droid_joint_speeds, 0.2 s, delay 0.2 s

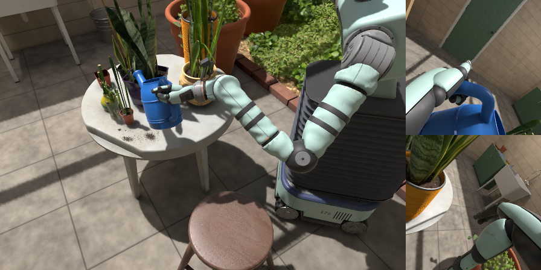R joints 60 100 -14 105 116 -92 58, 562 -393 960, 0 0 -100, 100 0 0, 81, tips 13 -10 103, 18 89 104, 3 90 105. L joints 37 43 -2 112 162 64 -61, 691 325 843, 88 -45 -13, -43 -89 16, 0, tips 45 -84 66, 18 -42 69, 4 -41 59. Torso joints 82. Camera 385 978 1366, 18 -67 -72, -97 -25 -1

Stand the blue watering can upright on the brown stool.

[0.01, -0.01, 0.00, 0.00, 0.00, -0.01, 0.01, 0.00, 0.000, 0.000, 0.000, 0.000, 0.000, 0.000, 0.000, 0.000, 0.000, -0.44, -0.37, 0.16, -0.36, -0.46, -1.31, 1.32, 1.00, 0.000, 0.000, 0.000, 0.000, 0.000, 0.000, 0.000, 0.000, 0.000, 0.001]
